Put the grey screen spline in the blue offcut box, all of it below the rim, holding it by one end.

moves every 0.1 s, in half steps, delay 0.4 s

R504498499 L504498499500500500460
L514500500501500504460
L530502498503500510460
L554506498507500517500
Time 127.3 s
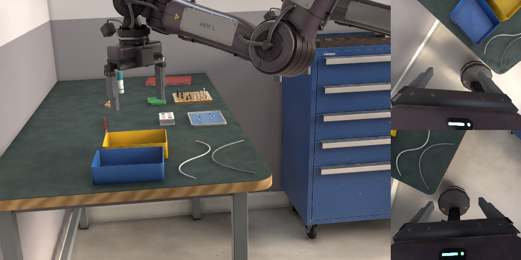C518 R564570578500600500575500566110e641539537 L469568513500600500575500566110e539533465

L579508498506498525460
L595510502505494532460
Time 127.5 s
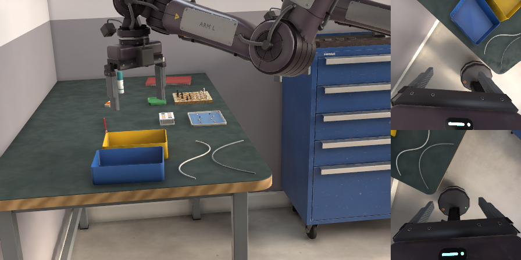C518 R564570578500600500575500566110e641539537 L469568513500600500575500566110e539533465

L600510505505492534460
L597512512505490532472
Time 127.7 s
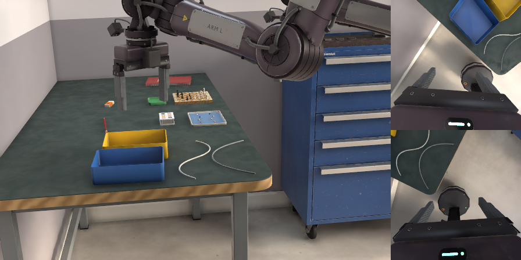C518 R564570578500600500575500566110e641539537 L473569513495600502575503566092e542534463

L589516517504490528500
L582520518503490522500e411448445
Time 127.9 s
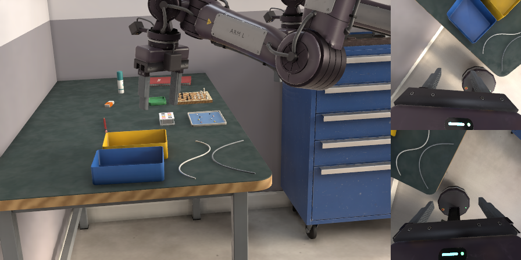C518 R564570578500600500575500566110e641539537 L482570513484599504573509567064e549537456

L574522521505490518500e401446476
L570524522504490516500e402448510
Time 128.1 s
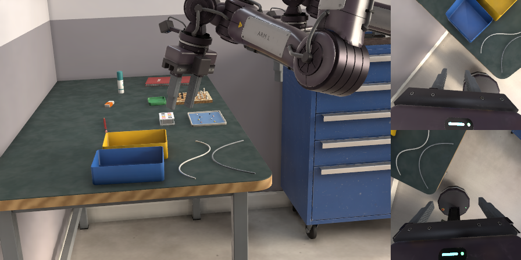C518 R564570577500600500575500566110e641539537 L493571514471596505569517570036e554536444

L571532528506490511500
L574544537509490507500
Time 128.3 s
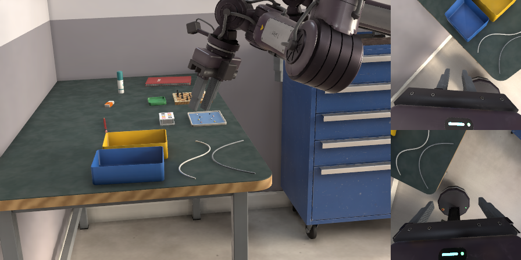C518 R564570577500600500575500566110e641539537 L503573516461592505564523573029e548532434

R504500501 L572556548510490501500
L563566555511490494500
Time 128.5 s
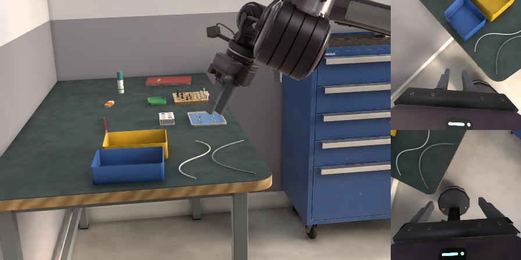C518 R564570577500600500575500566110e641539537 L511576518455589505560526576029e536525431

L551572559512494484500
L537572557511496478500
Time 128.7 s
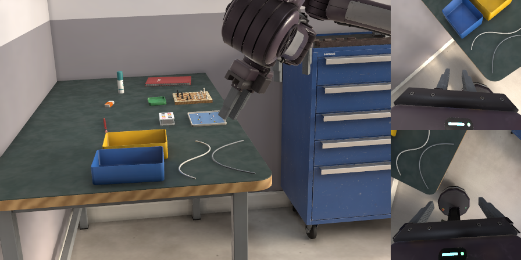C518 R564570577500600500575500566110e641539537 L518581521451587505555527579029e525519435

L523570549508498474500
L511570549505498469500
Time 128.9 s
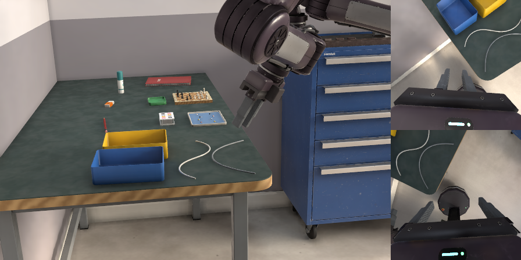C518 R564570578500600500575500566110e641539537 L526588527451587506552523582029e523521443

L503568546503500463500
L498558541497500464500
